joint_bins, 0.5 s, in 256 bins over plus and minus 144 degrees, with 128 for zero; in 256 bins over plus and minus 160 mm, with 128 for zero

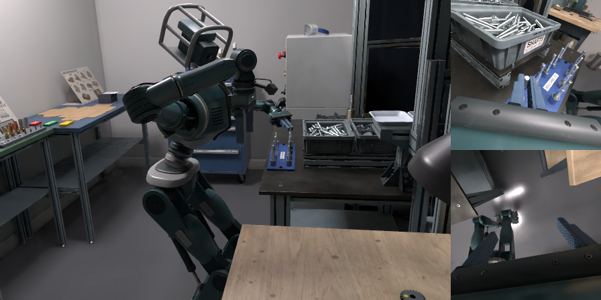R joints -1 107 31 117 -60 107 -144, 309 -368 1098, 0 0 -100, 0 -100 0, 110. L joints 120 120 -128 99 -34 65 -91, 335 448 902, 59 -73 -34, -78 -63 0, 8. Torso joints 332. Base. Camera 575 -1472 1410, -27 91 -30, 96 27 -4

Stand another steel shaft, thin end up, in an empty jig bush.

128 128 128 128 128 128 128 255 128 128 127 127 128 128 127 0 128 128 128 128
